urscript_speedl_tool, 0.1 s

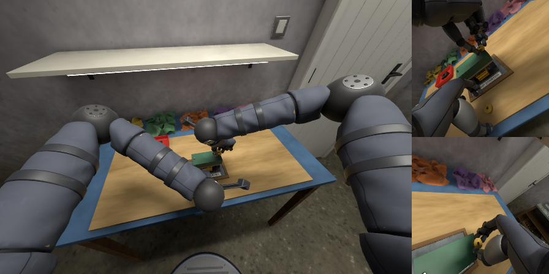R 55 443 380, -1 100 1, 63 1 77, 17, tips 15 30 124, 24 62 126, 6 62 124, -10 43 56, -22 42 51. L -1 510 246, 0 100 0, 22 0 -98, 68, tips 15 -5 124, 24 -88 126, 7 -88 126, -10 -40 66, -22 -40 59. Base. Head -2 43. Camera 566, 0 68 73, 100 0 0

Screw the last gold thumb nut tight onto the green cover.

speedl(in_tool([0.003, 0.001, 0.000, -0.03, 0.05, 0.33]), a=5) # right
rq_move(251) # right
set_thumb([0.000, 0.000, 0.000]) # right
set_index([0.000, 0.000, 0.000]) # right
set_middle([0.000, 0.000, 0.000]) # right
set_ring([0.000, 0.000, 0.000]) # right
set_little([0.000, 0.000, 0.000]) # right
speedl(in_tool([0.000, 0.000, 0.000, 0.00, 0.00, 0.00]), a=5) # left
rq_move(74) # left
set_thumb([0.000, 0.000, 0.000]) # left
set_index([0.000, 0.000, 0.000]) # left
set_middle([0.000, 0.000, 0.000]) # left
set_ring([0.000, 0.000, 0.000]) # left
set_little([0.000, 0.000, 0.000]) # left
set_base([0.000, 0.000, 0.00])
set_head([0.00, 0.00])
